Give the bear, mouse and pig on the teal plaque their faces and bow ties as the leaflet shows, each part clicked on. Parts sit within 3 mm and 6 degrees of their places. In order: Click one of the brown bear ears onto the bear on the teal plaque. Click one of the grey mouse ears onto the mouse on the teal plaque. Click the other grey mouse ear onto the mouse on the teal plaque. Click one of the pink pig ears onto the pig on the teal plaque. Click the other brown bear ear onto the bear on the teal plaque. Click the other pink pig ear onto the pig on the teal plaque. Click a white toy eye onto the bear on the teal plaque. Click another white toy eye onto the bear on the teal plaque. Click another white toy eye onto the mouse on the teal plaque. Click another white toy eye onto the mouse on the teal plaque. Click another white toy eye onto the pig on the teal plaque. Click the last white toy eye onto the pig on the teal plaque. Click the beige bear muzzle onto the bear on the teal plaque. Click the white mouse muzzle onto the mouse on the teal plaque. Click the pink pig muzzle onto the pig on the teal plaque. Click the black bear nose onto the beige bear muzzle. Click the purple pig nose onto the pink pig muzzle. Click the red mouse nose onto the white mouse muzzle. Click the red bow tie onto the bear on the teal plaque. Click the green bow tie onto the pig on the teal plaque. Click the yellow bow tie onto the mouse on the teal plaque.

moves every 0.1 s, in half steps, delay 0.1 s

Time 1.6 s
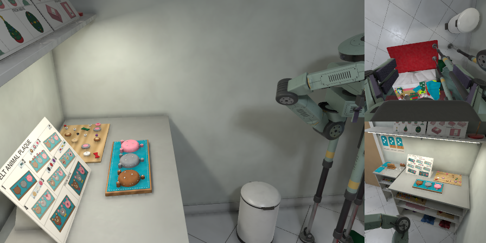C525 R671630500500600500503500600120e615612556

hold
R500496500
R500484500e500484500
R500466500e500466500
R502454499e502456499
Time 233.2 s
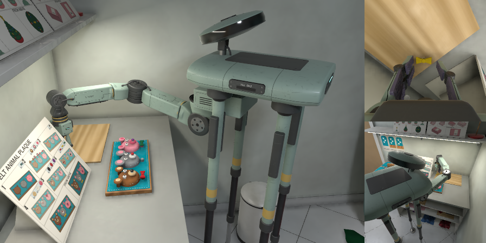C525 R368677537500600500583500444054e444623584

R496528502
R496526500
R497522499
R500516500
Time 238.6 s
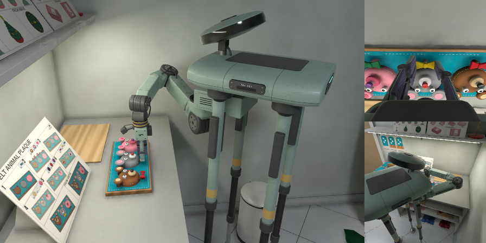C525 R455678531500600500515500401043e479614618

hold
hold
R500512500502500499507
R500500500
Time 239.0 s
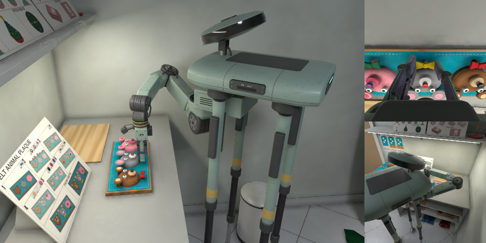C525 R455679531499600500514500401043e479614618

R500498500
R500496500
hold
hold
hold
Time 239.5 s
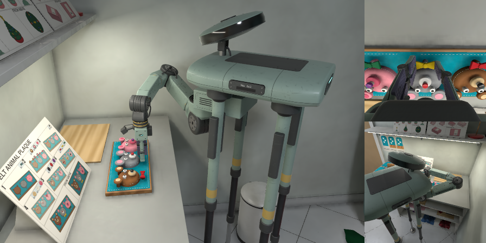C525 R455679531500600500514500401044e479613618

R500498500500500500510
R500500500500500500507
hold
hold
hold
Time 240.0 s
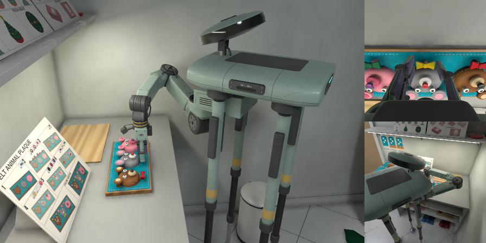C525 R455679531500600500514500401051e479613618

R500498500
R500486500
R501468502500500500519
R501442515
R503426532e538494519
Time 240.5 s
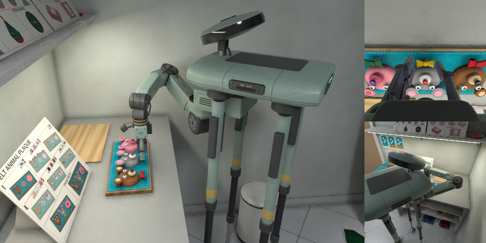C525 R455675531499600500514500401051e480612618

R503424556
R504434581
R505448596
R507456604e600516535
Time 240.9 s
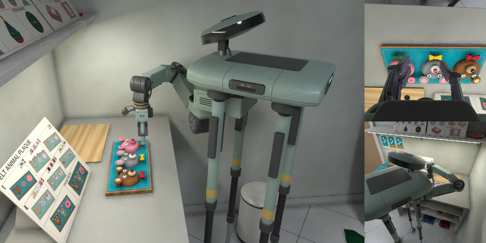C525 R456658545499600500514500401070e497614626

R508464601e605498524
R507472590e603480509
R503482565e572482502
R502488544e538496501
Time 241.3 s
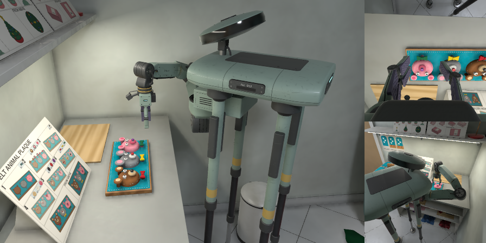C525 R457651565499600500514500401070e518613630

R501496520e514502502
hold
hold
hold
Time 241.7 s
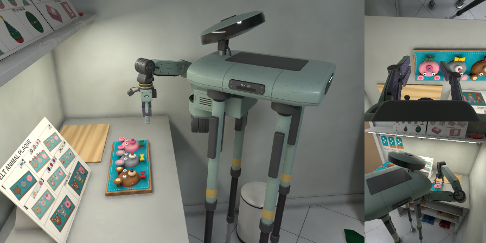C525 R457650569500600500514500401070e520613630

hold
hold
hold
hold
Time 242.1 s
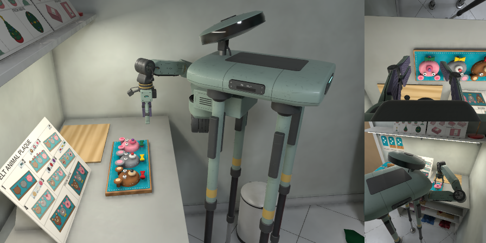C525 R457650569500600500514500401070e520613630

hold
hold
hold
hold
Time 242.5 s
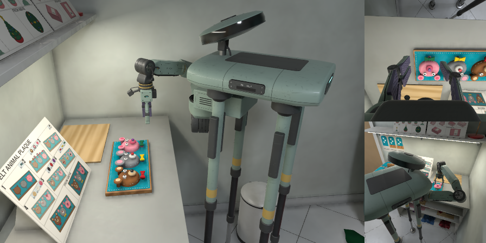C525 R457650569500600500514500401070e520613630

hold
hold
hold
hold
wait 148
done
